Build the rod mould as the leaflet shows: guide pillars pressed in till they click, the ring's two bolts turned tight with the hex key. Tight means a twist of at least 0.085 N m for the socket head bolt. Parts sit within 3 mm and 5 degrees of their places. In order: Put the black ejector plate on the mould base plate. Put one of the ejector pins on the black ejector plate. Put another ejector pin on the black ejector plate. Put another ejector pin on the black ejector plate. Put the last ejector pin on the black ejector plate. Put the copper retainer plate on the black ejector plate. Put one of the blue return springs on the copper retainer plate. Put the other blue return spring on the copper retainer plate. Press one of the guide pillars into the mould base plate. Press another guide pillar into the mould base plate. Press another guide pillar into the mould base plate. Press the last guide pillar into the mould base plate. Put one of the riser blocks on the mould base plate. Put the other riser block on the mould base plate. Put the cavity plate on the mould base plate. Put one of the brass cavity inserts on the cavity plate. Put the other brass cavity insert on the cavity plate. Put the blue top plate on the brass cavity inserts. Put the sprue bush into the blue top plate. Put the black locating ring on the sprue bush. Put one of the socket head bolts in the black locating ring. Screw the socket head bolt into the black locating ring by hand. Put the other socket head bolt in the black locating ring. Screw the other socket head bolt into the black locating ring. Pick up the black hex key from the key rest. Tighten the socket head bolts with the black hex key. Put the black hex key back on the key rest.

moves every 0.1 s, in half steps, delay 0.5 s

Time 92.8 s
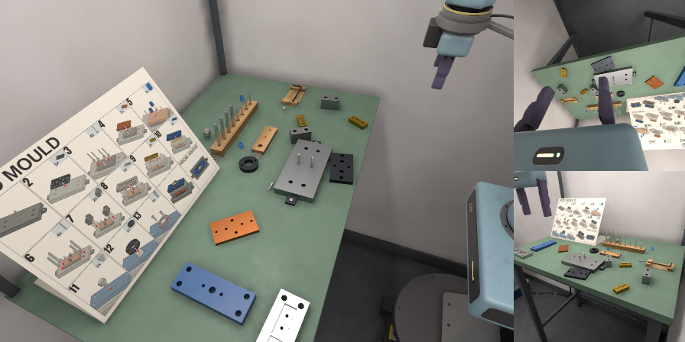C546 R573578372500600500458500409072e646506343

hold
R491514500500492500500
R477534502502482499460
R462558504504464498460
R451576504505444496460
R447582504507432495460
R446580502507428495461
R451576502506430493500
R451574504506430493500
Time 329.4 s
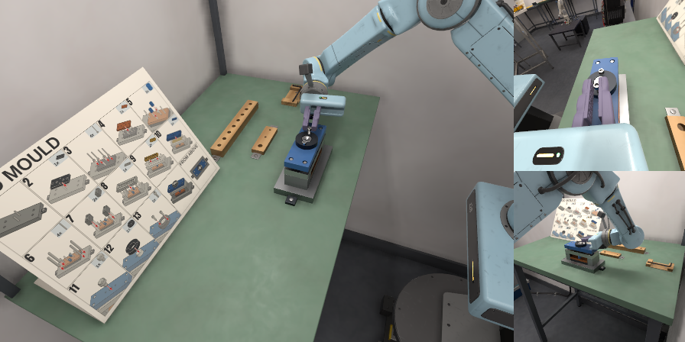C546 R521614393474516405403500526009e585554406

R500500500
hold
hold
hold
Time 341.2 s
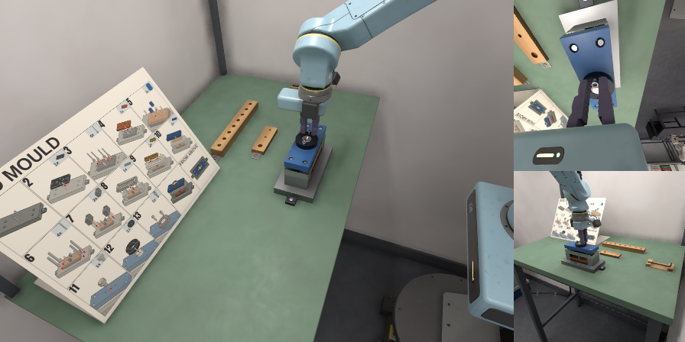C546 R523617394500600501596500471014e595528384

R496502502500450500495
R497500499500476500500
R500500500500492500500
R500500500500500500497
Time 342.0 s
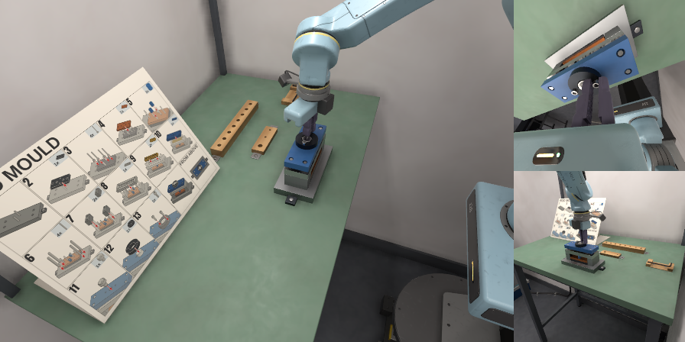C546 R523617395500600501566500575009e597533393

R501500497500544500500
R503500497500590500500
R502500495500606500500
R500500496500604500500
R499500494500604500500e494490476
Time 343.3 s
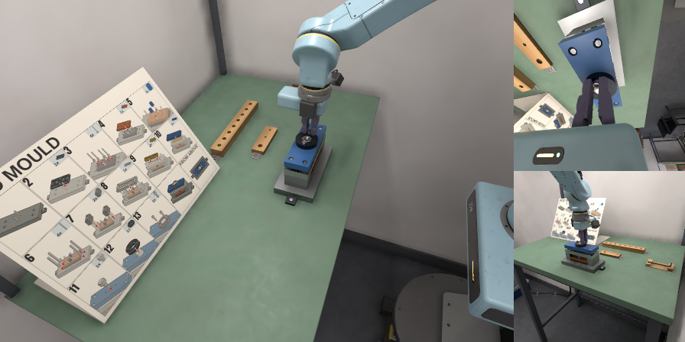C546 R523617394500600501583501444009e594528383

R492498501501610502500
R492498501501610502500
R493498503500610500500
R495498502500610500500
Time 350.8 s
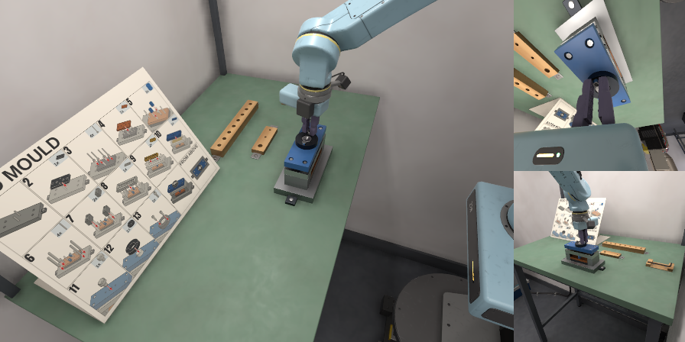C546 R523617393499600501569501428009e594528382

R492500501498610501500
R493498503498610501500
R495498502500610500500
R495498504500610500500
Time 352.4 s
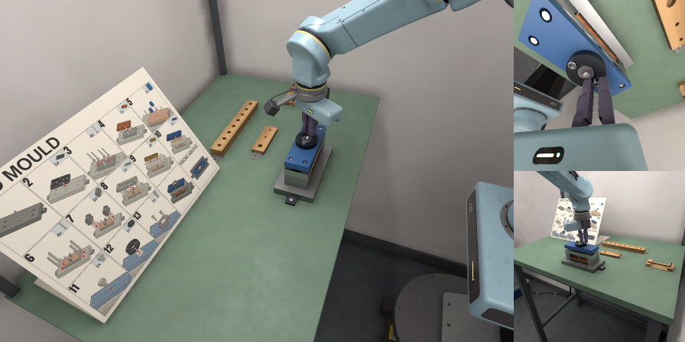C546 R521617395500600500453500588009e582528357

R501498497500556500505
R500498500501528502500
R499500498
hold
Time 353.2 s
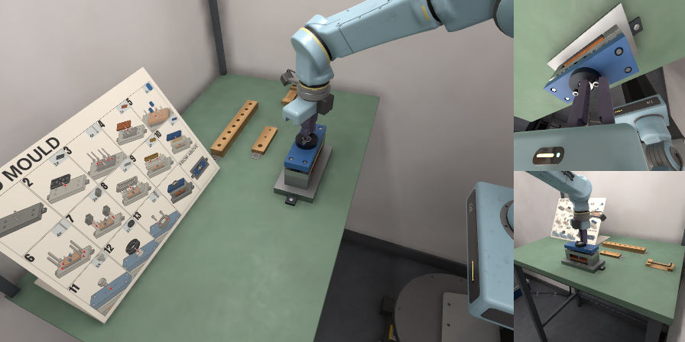C546 R523616395499600500571501570014e577531344

R495502504502388499500
R495500502502386499500
R493498499500388500500
R494500496500388500500
R497500497500388500500
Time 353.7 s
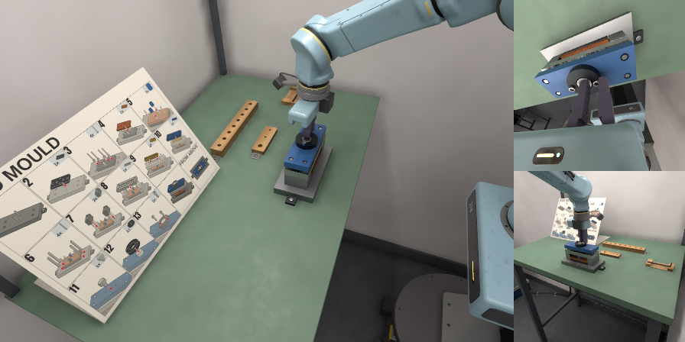C546 R522617395499600500542500591014e578530348

R497500497502390499500
R496500495502390499500
R497500493500390500500
R501498493500388500500
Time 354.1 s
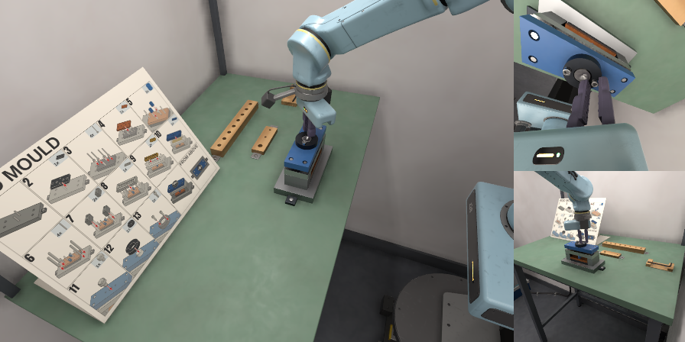C546 R521617396499600501459499591014e581528355

R502500495502388499500
R502500495502388499500
R504502494499388498500
R505500496500388500500
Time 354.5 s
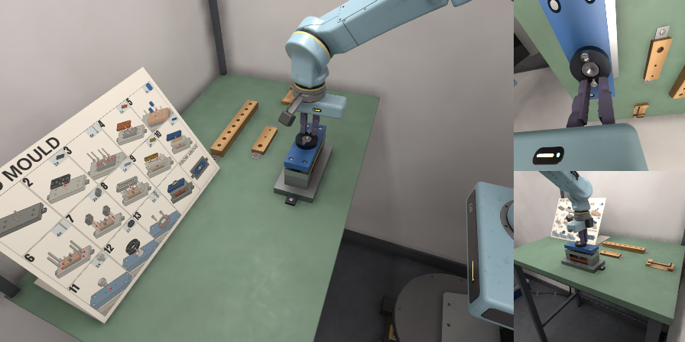C546 R520617395499600501404499529014e584527361

R505500498500390500500
R505500498502390499500
R506500499500388500500
R506500499500388500500
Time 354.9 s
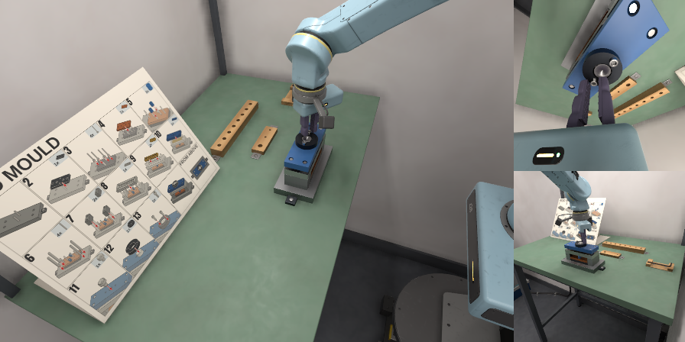C546 R520617393499600501416500446014e587526367

R506500504500392500500
R505500502500392500500
R504500505500394500500
R504500505501394502500
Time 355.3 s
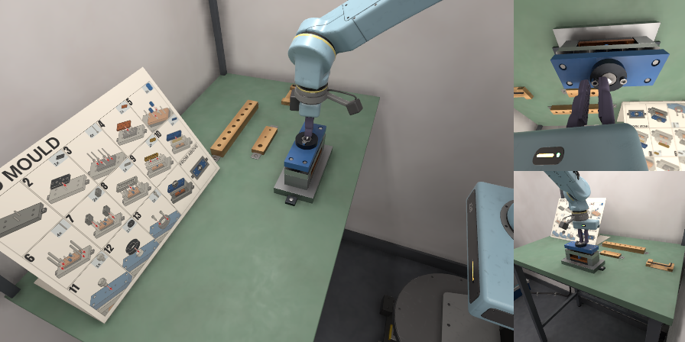C546 R521617393500600501485501401014e590526373

R502500505501394502500e513508536
R502500505500394500500
R499500507500394500500
R498500505500394500500
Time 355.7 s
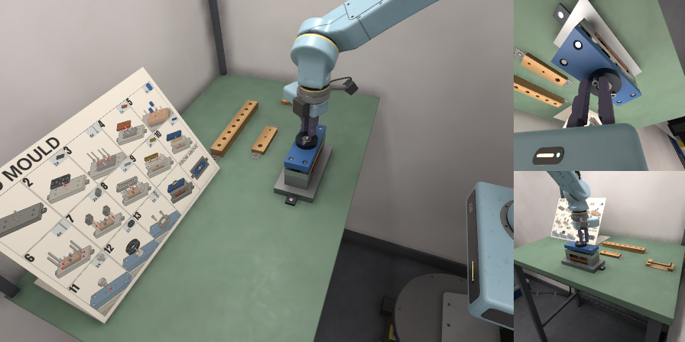C546 R523617393500600500564500423014e593527379

R498500505500416500500
R497500503500448500495
R497502499500476500500
R499502498500492500500
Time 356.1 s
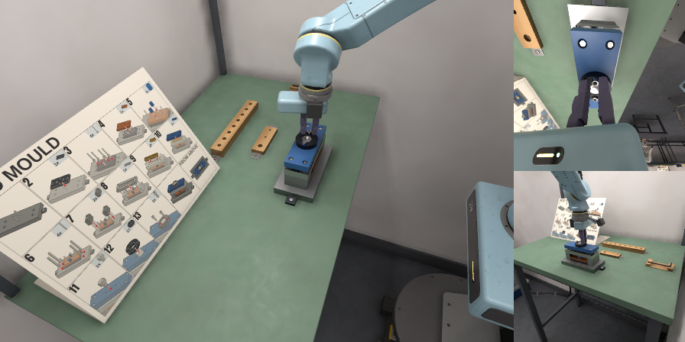C546 R523617394499600501600501495014e595529386

R499502498500498500497
hold
hold
hold
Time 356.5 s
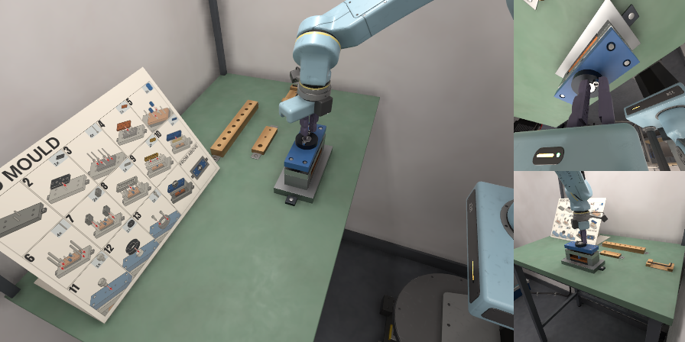C546 R523617395499600501584500554012e596531391

hold
R501502497500546500500
R500502496500590500500
R499502494498604501500
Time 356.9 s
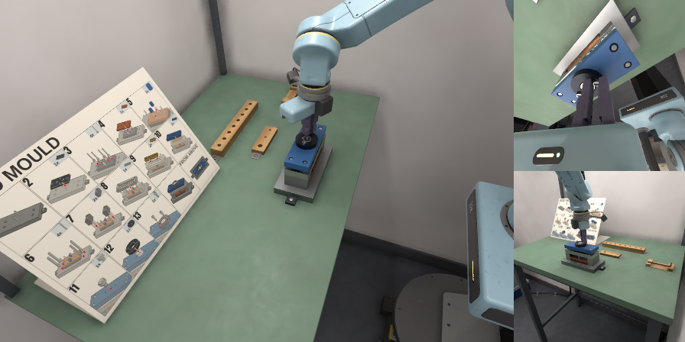C546 R523617395499600501582500558009e596531391

R499502494498604501500
R498500495500606500500
R498500495500606500500
R496500495500606500500
R494500496500608500500
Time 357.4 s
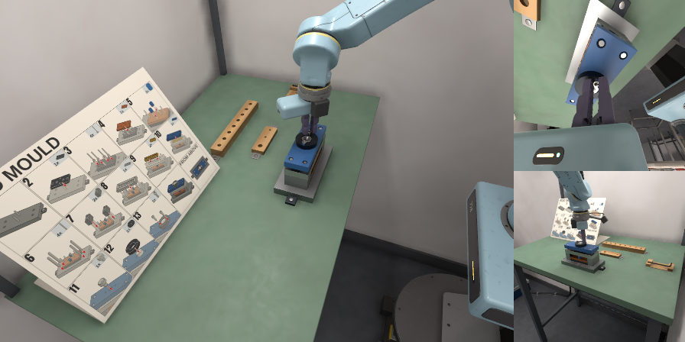C546 R523617395500600501598500518009e596530388

R494500496500610500500
R492500497500610500500e490498476
R493500499500610500500
R496500500501610502500
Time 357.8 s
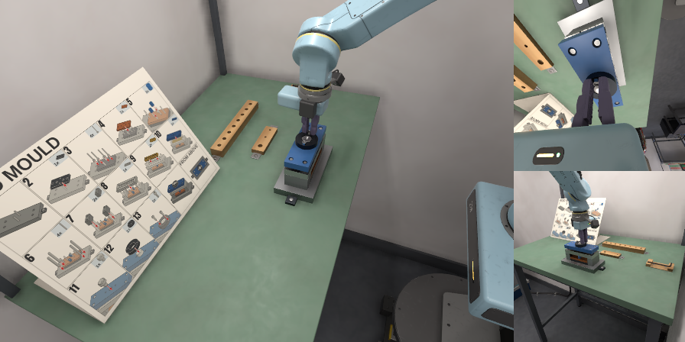C546 R523617394500600501581501441009e594528382

R496500500500610500500
R496500500498608501500
R496500502500608500500
R496500502500610500500
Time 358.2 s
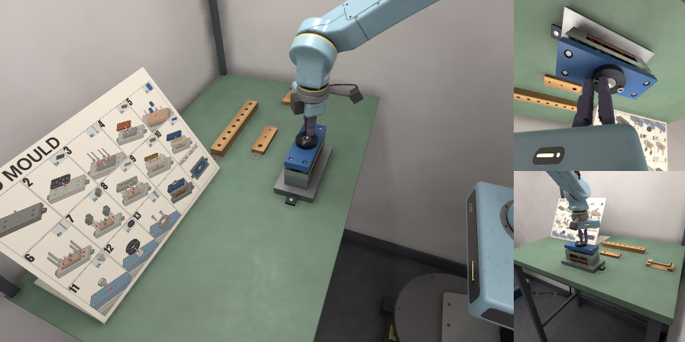C546 R522617393500600501510501401008e591527376

R496500502498610501500
R496500502498608501500
R497500503498610501500
R499500503498608501500
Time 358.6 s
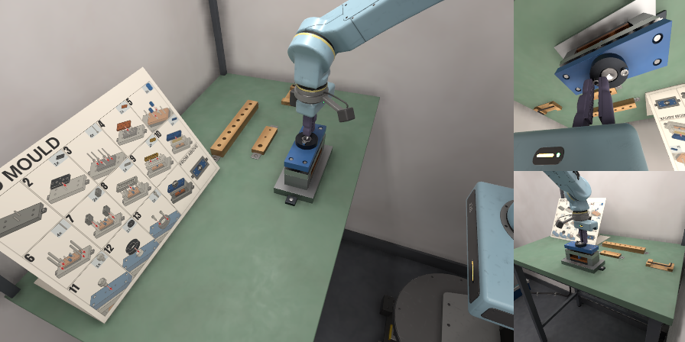C546 R521617394499600501433500426008e589526370

R499500503500608500500
R499500503500610500500
R499500503498610501500e489504479
R499500503499610503500
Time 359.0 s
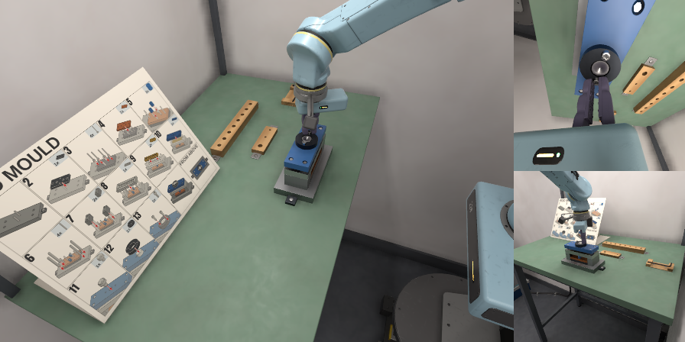C546 R521617394499600501400499502008e586527364

R501500502499608503500
R501500502500608500500
R500500500500610500500
R500500500501608502500
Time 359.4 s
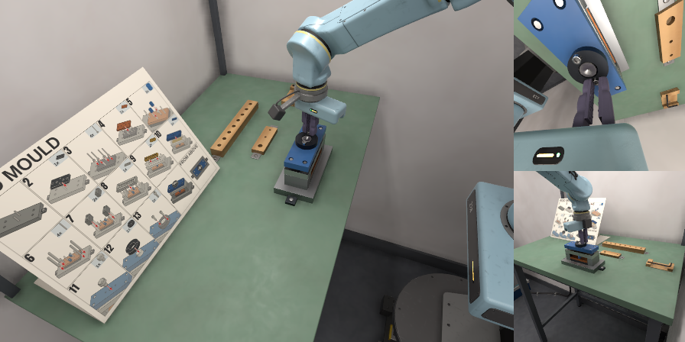C546 R521617395500600501435499576008e583527357

R500500500501584502500
R500500500501548502506
R498500501501524502500
R498500501500508500500
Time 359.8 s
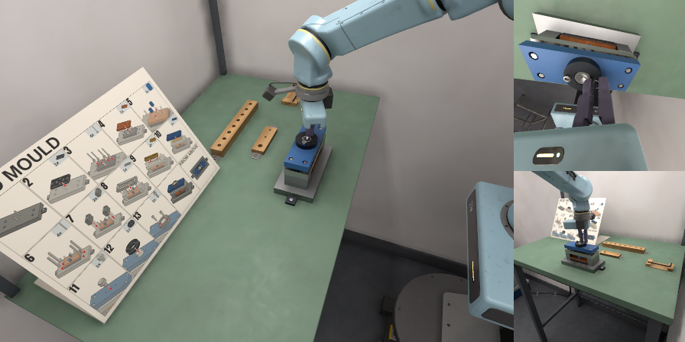C546 R522617395500600500513500599008e580529351

hold
hold
hold
R501482506501490502500
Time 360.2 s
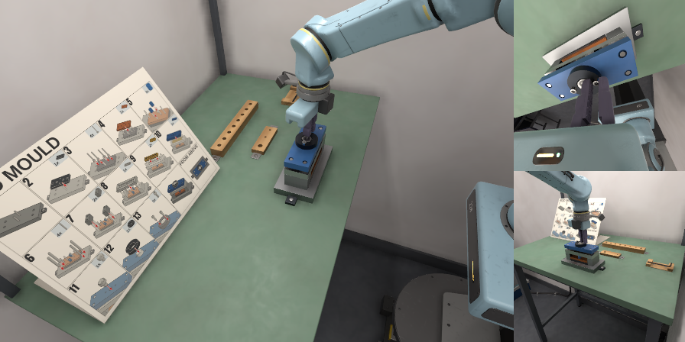C546 R523617395499600501562500579014e577531345

R502466519503474501500
R506474543506444504500
R508496562511416504500
R507508567512404501500
R506512563513400501500
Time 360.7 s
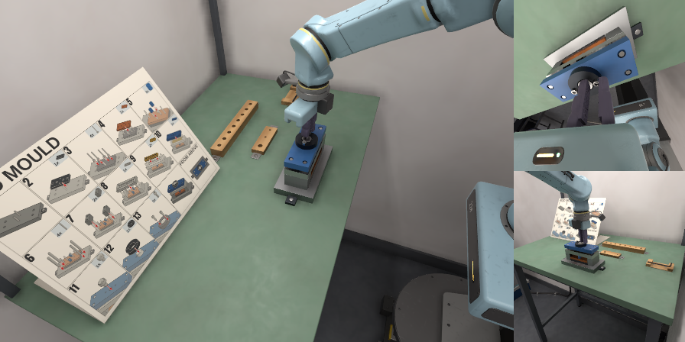C546 R522617395499600501563500577014e577531345

R506514559517400499500
R506514554518402496500
R505516550517402495500
R503516551519402494500
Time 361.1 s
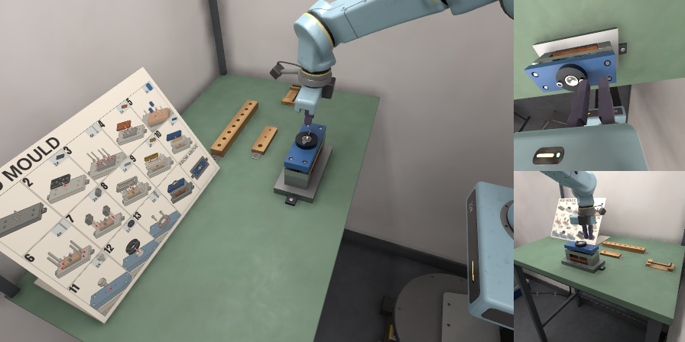C546 R523612404496600505527496596014e580528351

R505514550520402491500e520502550
R506514548522404490500
R504514549524404490500
R503514547525406487500
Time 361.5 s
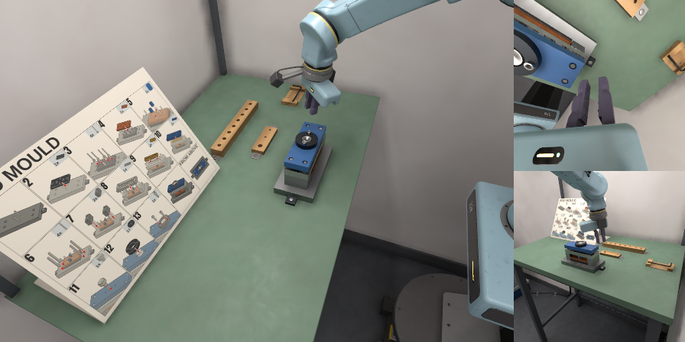C546 R525615417491599512453485587014e583528362

R504512549526406484500
R506512548528406483500
R506514548529404481500
R506514548531406480500
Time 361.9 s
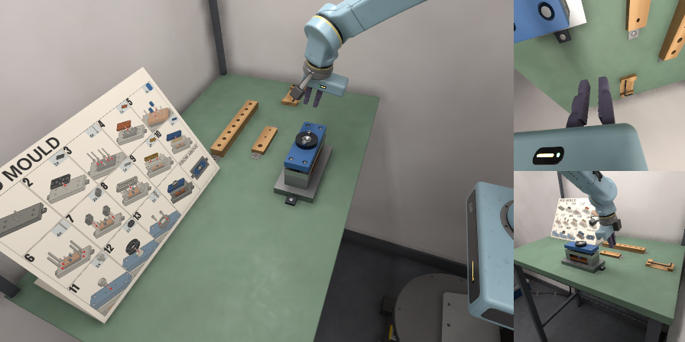C546 R526618428486597519406481528014e587528373

R504514549532408479500
R504514549533408477500
R505516550534410474500
R505516552536412473500
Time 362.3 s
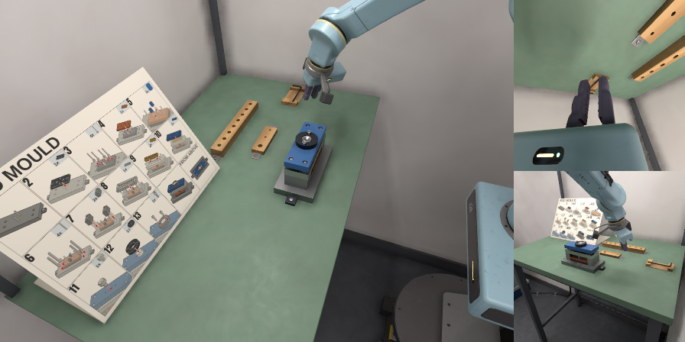C546 R527621439481595526411494456014e591530382

R504516555536412473500
R503520557537412470500
R503522557538416468500
R501526556538420468500
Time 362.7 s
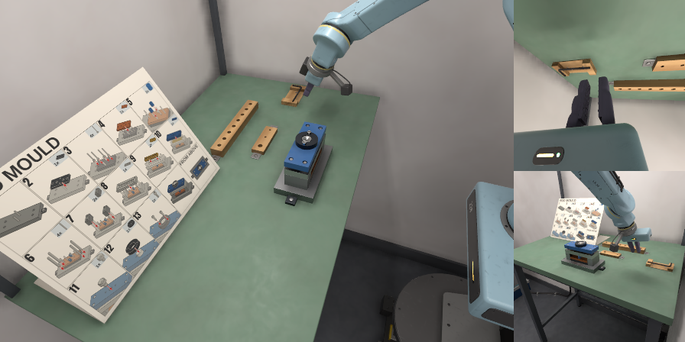C546 R528625449476591533464523410014e594533392

R498530551532434473500
R494530540522452481500
R492520521511476491500
R498510510504494498500
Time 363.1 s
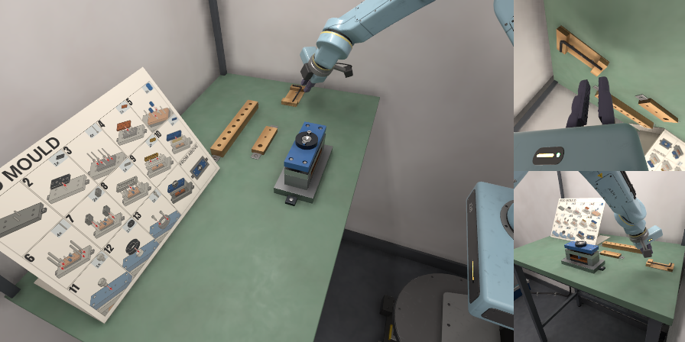C546 R529629462471587540534548419014e597538402

R498504501
R500502500
hold
hold
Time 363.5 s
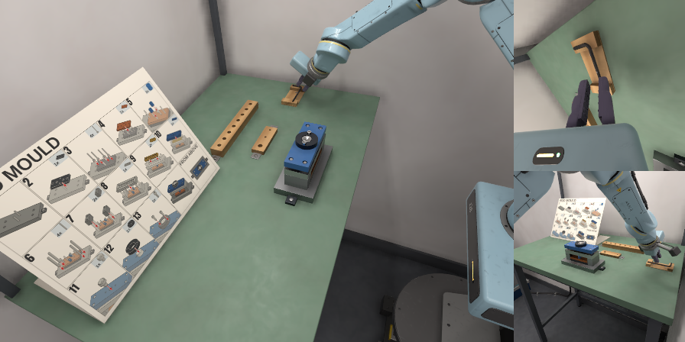C546 R528635472468584544576551460014e598546410

hold
R494512507500498500500
R490524513
R491524515
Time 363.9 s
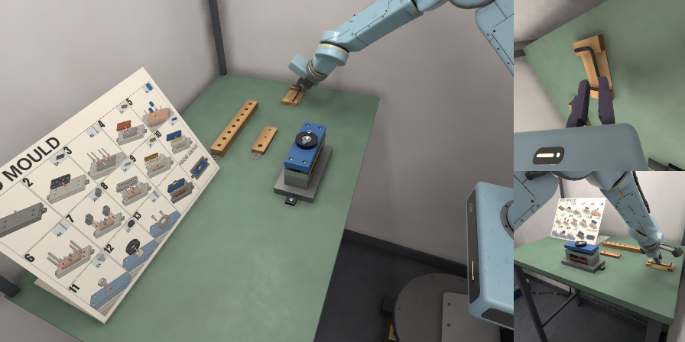C546 R528636474467583545578551463014e597547411

R493518510
R495508504
R496504502
hold
hold
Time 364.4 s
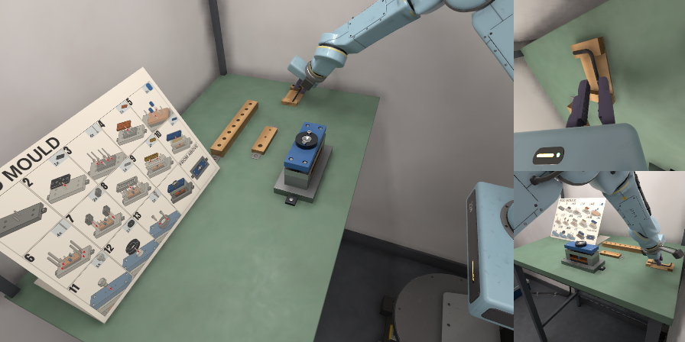C546 R527639475467583544578551463014e597550412

R500500500500500500486
hold
hold
hold
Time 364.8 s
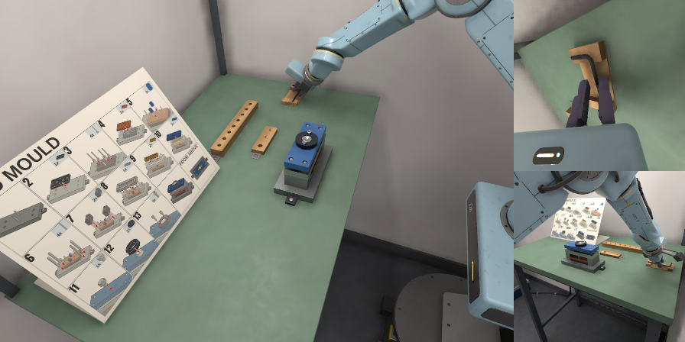C546 R525641476467583544578551463014e595552414

hold
hold
R500478496498504496500
R501456487496510491500
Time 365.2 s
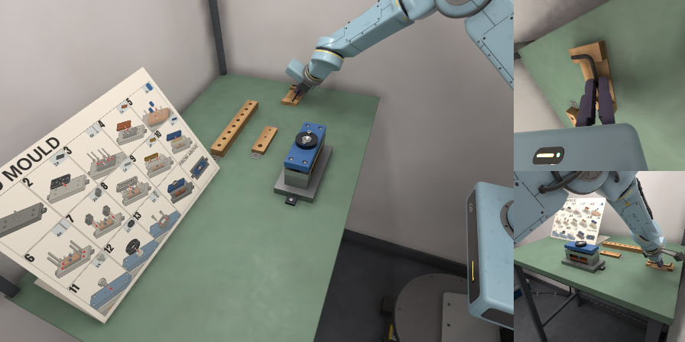C546 R525641476467583544578551463005e595552414

R498450461490522482500
R495454439484536474500
R495460428478542470500
R496466425476546469500
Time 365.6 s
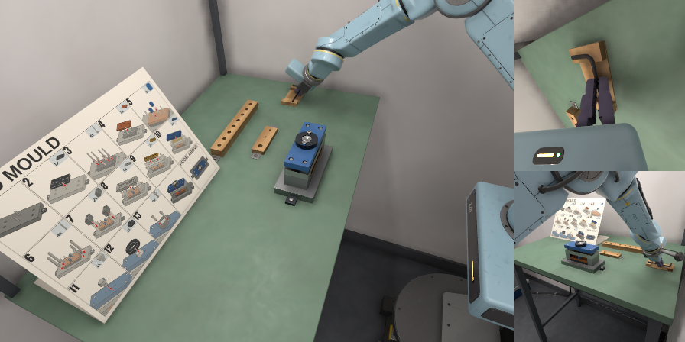C546 R526641476467583544578550463004e595552413

R496472427472546471500e438518459
R494474426469546474500e437526462
R491474425465548476500e443536470
R491476425464548479500
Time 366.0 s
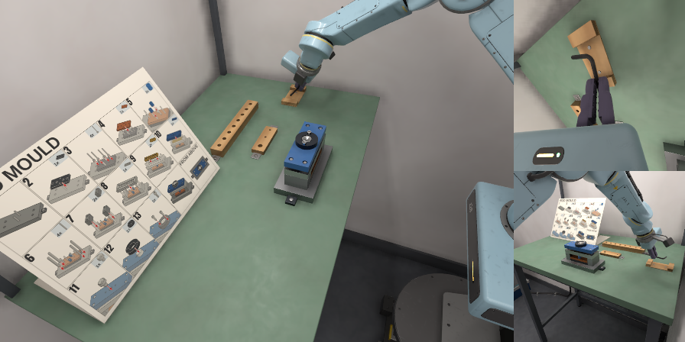C546 R525630467489591541575535443004e592547407

R489476424461548482500
R490474423459550485500
R489474426457550491500
R487472425456552493500
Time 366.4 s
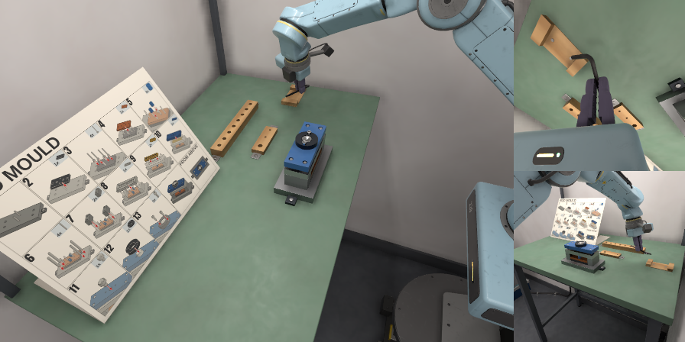C546 R524624451518597519554506416004e580550398

R485470426455552498500
R484470424455552502500
R483468422455552507500
R479466422457552512500e551450511
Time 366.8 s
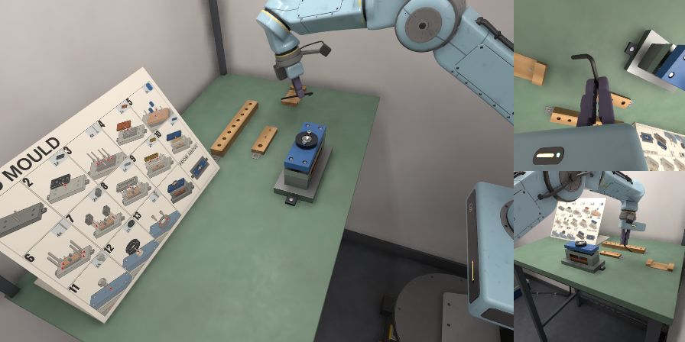C546 R522618434529594481519475405004e572558397

R476466421461552515500e566444517
R476466416462550519500e573442516
R476472416465546520500e568448510
R481488432474538516500e546462501
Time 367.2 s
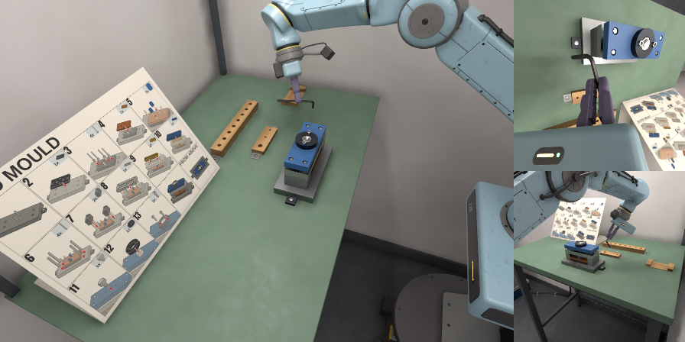C546 R518612417514581443484445418004e575558399

R488504453483526512500
R494510476492512506500
R498510495
R500506500500502500500
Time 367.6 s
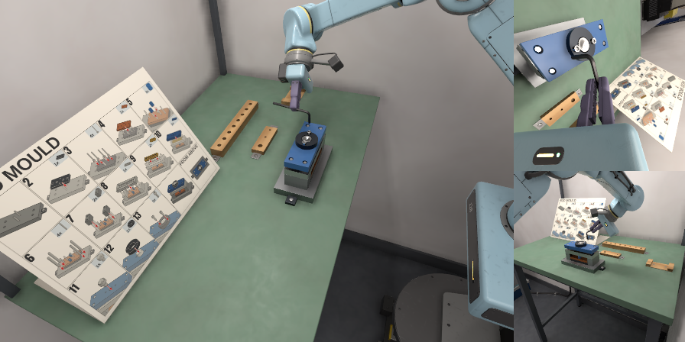C546 R513605399479560422467421448004e588546402

hold
R500500500
hold
hold
